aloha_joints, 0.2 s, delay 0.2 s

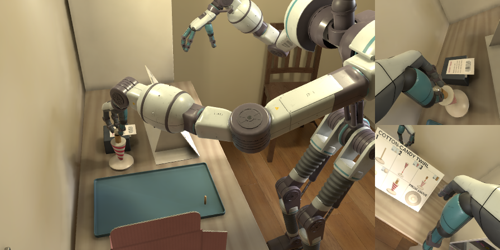R joints -9 49 59 132 70 -93 5, 388 -568 1106, 0 0 -100, 100 0 0, 119, tips 21 -14 152, 30 130 154, 6 130 155. L joints 89 5 -73 58 74 -56 -13, 854 -204 957, 0 0 -100, -50 87 0, 13, tips 21 -39 153, 34 -68 154, 9 -76 154. Torso joints 511. Base. Camera 915 956 1759, -24 -79 -57, -96 29 0
[1.561, 0.092, -1.268, 1.015, 1.283, -0.977, -0.227, 0.11, 0.021, -0.039, 0.153, 0.034, -0.068, 0.154, 0.009, -0.076, 0.154, -0.164, 0.848, 1.037, 2.304, 1.230, -1.618, 0.079, 1.00, 0.021, -0.014, 0.152, 0.030, 0.130, 0.154, 0.006, 0.130, 0.155, 0.511, 0.000, 0.000, 0.000]

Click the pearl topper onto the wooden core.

[1.563, 0.092, -1.267, 1.018, 1.282, -0.981, -0.223, 0.00, 0.023, -0.053, 0.149, 0.032, -0.063, 0.152, 0.009, -0.067, 0.151, -0.165, 0.846, 1.037, 2.305, 1.229, -1.618, 0.078, 1.00, 0.021, -0.014, 0.152, 0.030, 0.130, 0.154, 0.006, 0.130, 0.155, 0.511, 0.000, 0.000, 0.000]
